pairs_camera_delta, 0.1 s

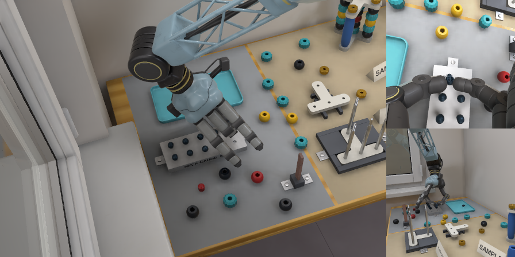R 81 -10 1132, 59 49 65, 32 60 -74, 8, tips 0 -18 158, 30 107 171, 0 13 160, -30 101 173. Base. Camera 1715, -8 -62 -78

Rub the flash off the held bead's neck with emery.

position x=+18 y=+6 z=-22 rotation rx=+2.3 ry=+13.1 rz=+6.7 grip=-8 thumb thumb_x=+0 thumb_y=+10 thumb_z=-6 index index_x=+0 index_y=+2 index_z=-1 middle middle_x=+0 middle_y=-16 middle_z=-9 ring ring_x=+0 ring_y=-3 ring_z=+1 | base forward=+0 left=+0 turn_left=+0.0
